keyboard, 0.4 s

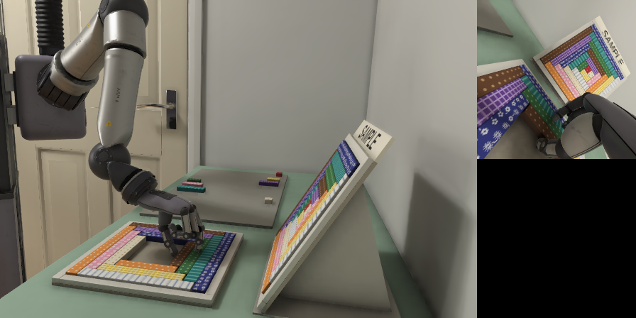R -83 277 607, 24 96 -14, 94 -27 -20, 19, tips 13 17 105, 13 61 106, 6 37 62, -8 33 56. Base. Camera 302, 1 19 98, 100 -3 0

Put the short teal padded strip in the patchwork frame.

> a1 r20 w31 q7 j1
